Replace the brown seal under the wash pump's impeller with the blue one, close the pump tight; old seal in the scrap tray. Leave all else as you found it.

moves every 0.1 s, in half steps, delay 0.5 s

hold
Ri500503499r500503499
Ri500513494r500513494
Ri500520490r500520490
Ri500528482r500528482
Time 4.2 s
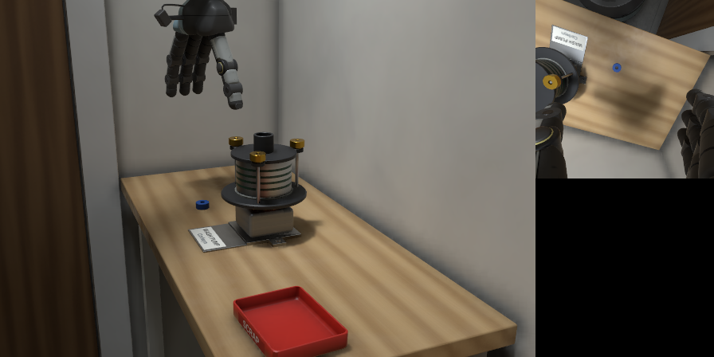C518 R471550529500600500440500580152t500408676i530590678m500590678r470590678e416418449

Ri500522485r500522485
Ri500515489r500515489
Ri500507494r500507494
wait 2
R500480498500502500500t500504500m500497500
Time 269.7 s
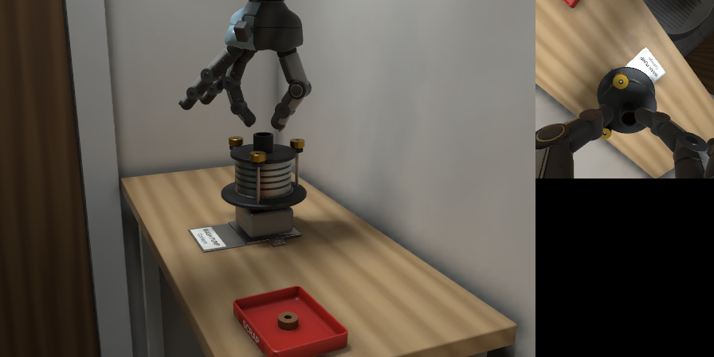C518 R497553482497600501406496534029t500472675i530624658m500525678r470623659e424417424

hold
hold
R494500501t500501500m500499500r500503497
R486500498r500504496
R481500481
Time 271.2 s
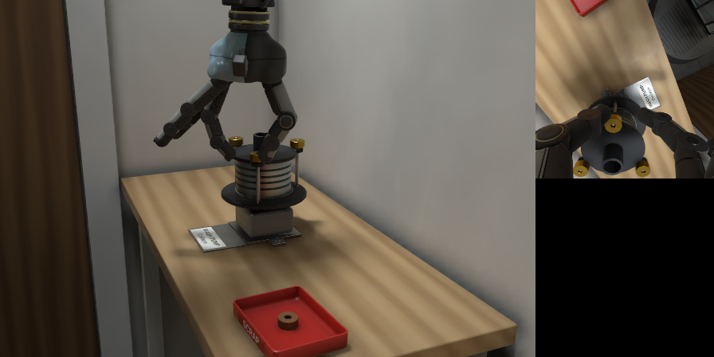C518 R493562470496600501401496514032t500471676i530625657m500526678r470622660e424416420

R438500510m500491498
R436496485m500498500
R461500465m500501500
R478502450
R475504443t500507499
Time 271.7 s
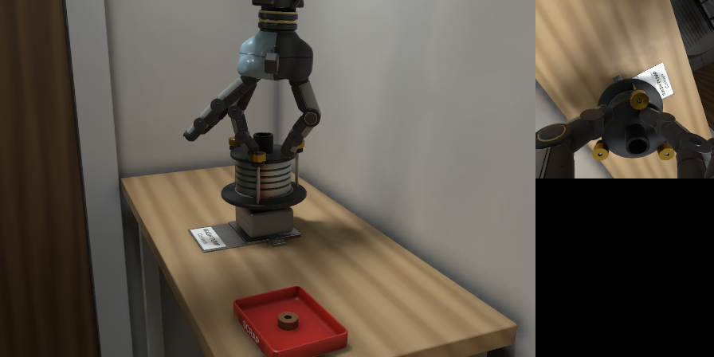C518 R501563480495600500401495514032t500472676i530625657m500528678r470622660e433421423

R497506459499494504500t500512498
R533504487500486502500t500505498m500499500r500503497
R538504516500484502500t500504499m500502500r500504496
R519502534500486502500t500499500
R505502529498486500500
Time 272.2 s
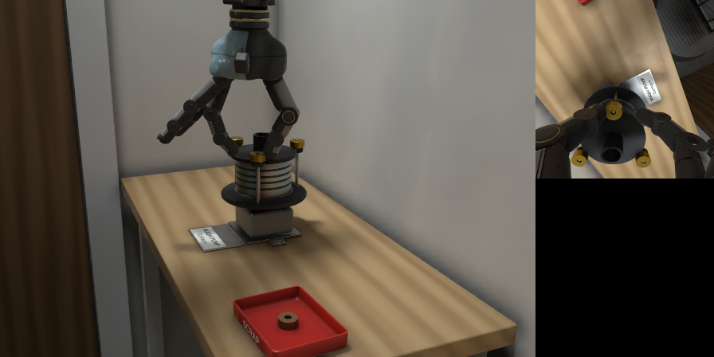C518 R492562475497600501401497513038t500463677i530625657m500525678r470622660e424416421

R502502511498484498500t500501500m500499500r500503497
R500502498500490500500t500504500m500496500
R498502498502496500500
Rt500504500m500496500
Rt500504500m500496500
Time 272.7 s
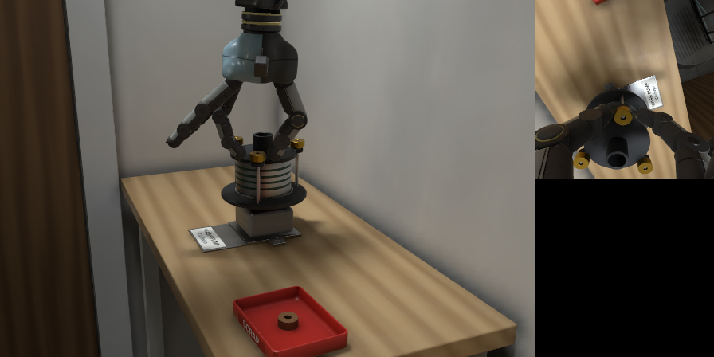C518 R495563473495600501400495503032t500471675i530625657m500526678r470622660e428418420

Rt500504500m500496500
Rt500499500m500496500
R500500500500502500500t500504499i500499501m500493498
R500500500500510500500t500513495i500494505m500480492r500500499
R500502500500518500500t500523491i500493506m500468485r500497503
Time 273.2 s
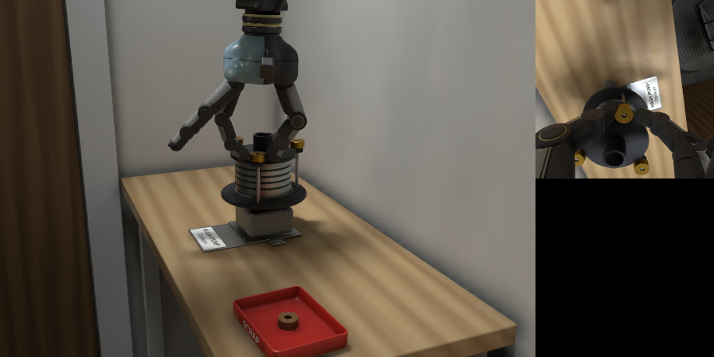C518 R496564475496600500400496495025t500474675i530625657m500523678r470621661e430419420

R500500500500524500500t500524489i500492506m500466482r500494505
R500500500500528500500t500524490i500492506m500465483r500494505
R500500500498528500500i500492506m500465482r500493505
R500498500498526500500i500492505r500494504
R500500500500520500500i500492505r500496503
R500500500502514500500i500492505r500495503
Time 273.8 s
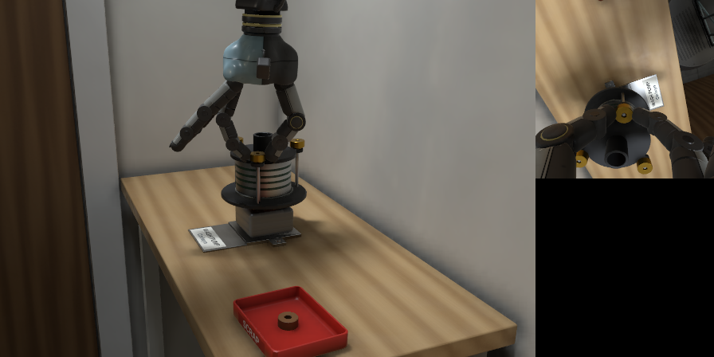C518 R496564475496600500400496502019t500477675i530620661m500519677r470618663e429419420

R500500500500510500500i500492505
R500500500500508500500i500492505r500498501
R500500500500500500500i500492504r500497501
hold
R500500500500498500500r500496502
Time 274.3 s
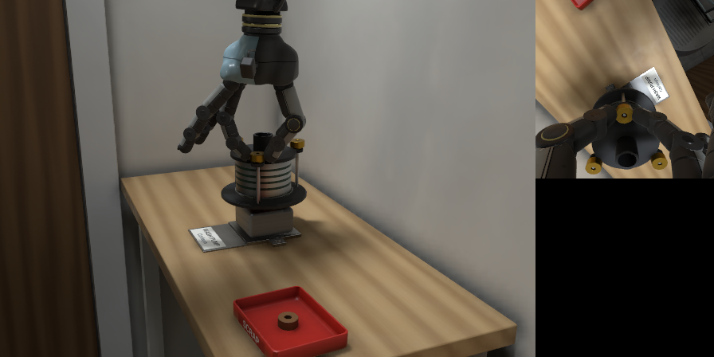C518 R496564475496600500403496523018t500477675i530610668m500519677r470610669e428418422

Ri500497501r500494503
hold
Rt500519493i500499500m500471487
R500498500t500507498i500501500m500488496r500501499
Rt500499500m500500501r500504498
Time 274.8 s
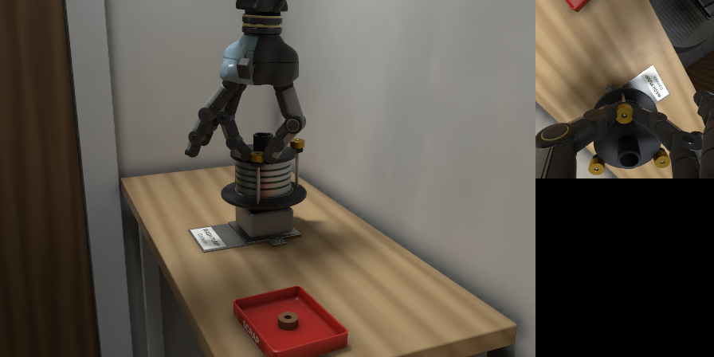C518 R496564475496600501404496528018t500477675i530597675m500519677r470603672e428418422

R500498500m500501500
R500498500
Rt500500499m500500499
Rt500498499m500502499
Rt500495500i500508496m500505500r500507496
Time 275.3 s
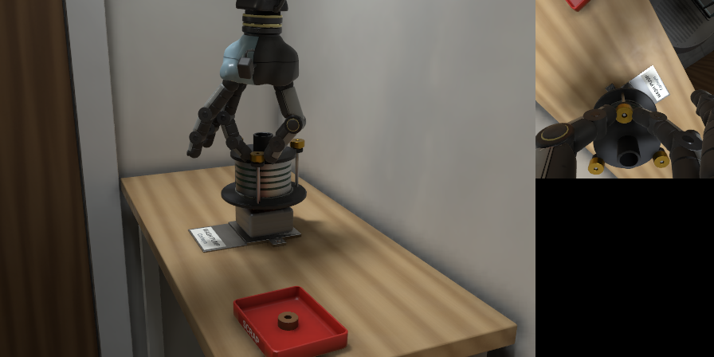C518 R496564475496600501404496527020t500477675i530595676m500520678r470598675e428418422

Rt500494501i500517490m500506500r500514491
Rt500496501i500517490r500516489
R500498500t500499500i500516489m500502500r500514489
R500476500i500514490r500510492
R498450500t500498500i500511492m500502500r500507495
R490428496t500494500m500505500r500504497
R483418491t500491500i500502498m500509500
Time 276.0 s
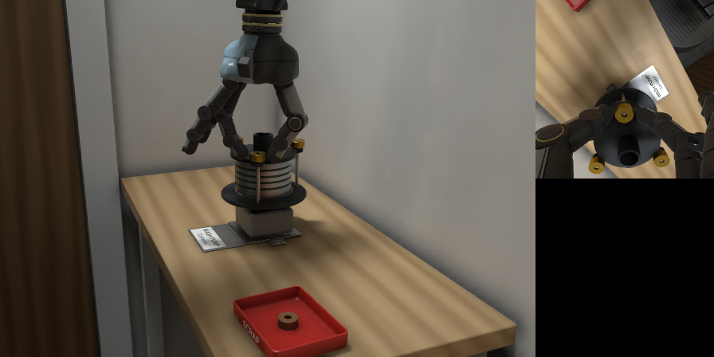C518 R496564475496600501404496527030t500472675i530603673m500526678r470608670e428418422

R470418483t500489500i500502498m500511500
R459426479t500488500m500511500
R457442479t500488500m500511500
R464456482t500487500m500512500
R480476489
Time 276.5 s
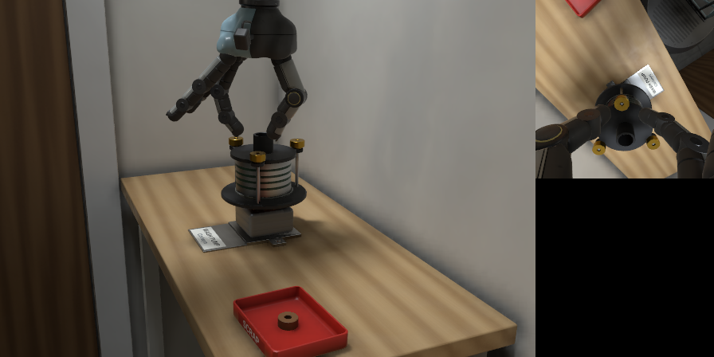C518 R495554474496600501404496527037t500469676i530623658m500530678r470624658e421415421

Rt500494500i500503497m500505500
hold
hold
hold
hold
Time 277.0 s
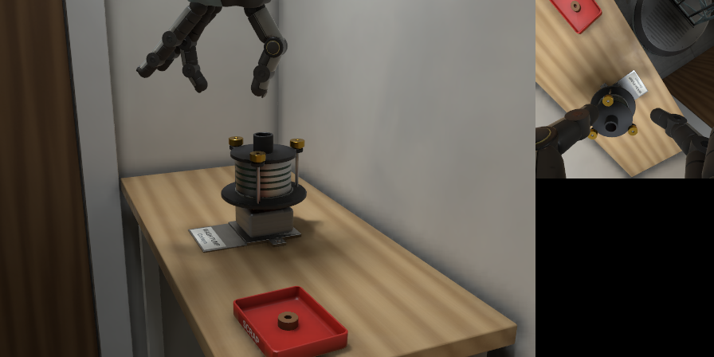C518 R485535469496600501404496527072t500451676i530622659m500547678r470624657e400409420

Ri500504496
hold
hold
hold
hold
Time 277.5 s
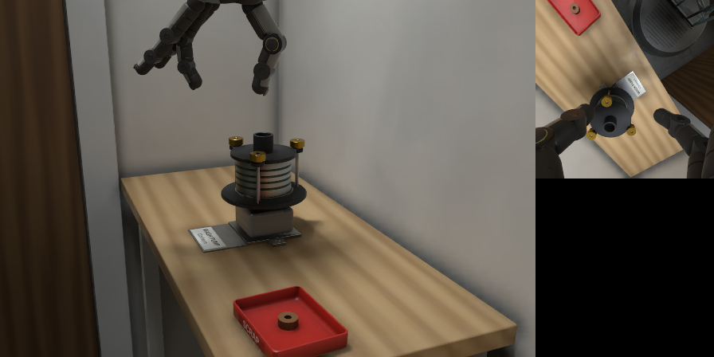C518 R484535469496600501404496527079t500448676i530622659m500550678r470624657e399409420

hold
hold
hold
hold
hold
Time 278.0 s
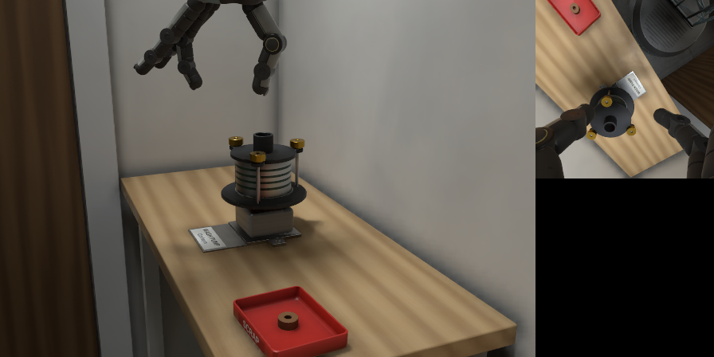C518 R485535469496600501404496527079t500448676i530622659m500550678r470624657e399409420

hold
hold
hold
hold
hold
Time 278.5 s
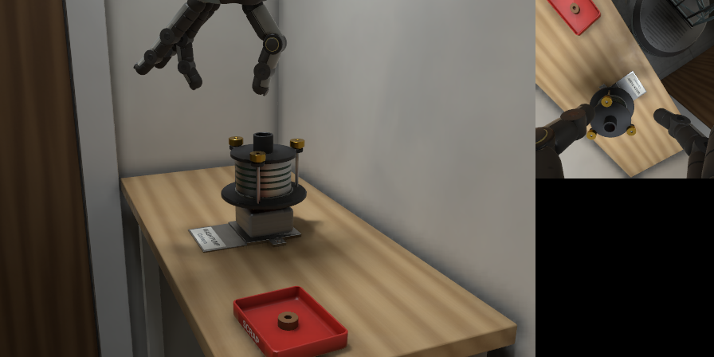C518 R484535469496600501404496527079t500448676i530622659m500550678r470624657e399409420

done
